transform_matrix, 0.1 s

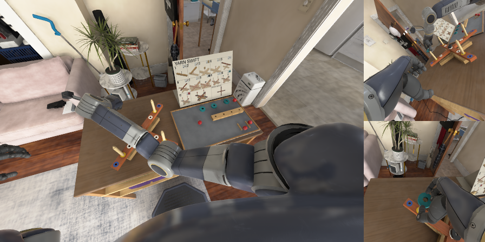R 593 201 182, 21 33 -92, 86 -50 1, 21, tips 17 22 107, 17 71 108, 6 45 66, -10 42 58, -21 41 53. L 382 473 244, 26 -31 -91, -58 70 -41, 56, tips 15 -11 125, 21 -82 126, 4 -82 125, -13 -83 122, -27 -84 109. Base. Head -19 56. Camera 100 -19 670, 53 -18 -83, -32 -95 0
right matrix: 0.459 0.864 0.206 0.593 0.798 -0.503 0.333 0.201 0.391 0.011 -0.920 0.182; gripper: 0.021; thumb: 0.017 0.022 0.107; index: 0.017 0.071 0.108; middle: 0.006 0.045 0.066; ring: -0.010 0.042 0.058; little: -0.021 0.041 0.053
left matrix: -0.769 -0.582 0.264 0.382 -0.639 0.702 -0.314 0.473 -0.003 -0.410 -0.912 0.244; gripper: 0.056; thumb: 0.015 -0.011 0.125; index: 0.021 -0.082 0.126; middle: 0.004 -0.082 0.125; ring: -0.013 -0.083 0.122; little: -0.027 -0.084 0.109
base: 0.000 0.000 0.000
head: -0.329 0.976

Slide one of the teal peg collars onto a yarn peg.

right matrix: 0.459 0.864 0.206 0.594 0.797 -0.503 0.334 0.201 0.392 0.011 -0.920 0.172; gripper: 0.006; thumb: 0.017 0.024 0.106; index: 0.018 0.067 0.107
left index: 0.021 -0.083 0.126
head: -0.327 0.975
